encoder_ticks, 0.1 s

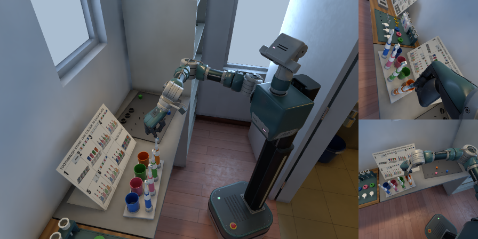R joints 93 44 -80 103 68 -74 45, 592 -86 243, 0 0 -100, 96 27 0, 0, tips 21 44 81, 18 45 123, 6 43 74, -10 40 67, -22 38 60. Torso joints 712. Base. Camera 749 643 1002, -26 -70 -66, -94 33 2
3102,2548,1135,3223,2826,1205,2565,0,21,44,81,18,45,123,6,43,74,-10,40,67,-22,38,60,712,0,0,2048

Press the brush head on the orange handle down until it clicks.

3089,2550,1128,3226,2816,1213,2569,0,21,44,81,17,47,125,6,43,74,-9,40,67,-22,38,60,712,0,0,2048
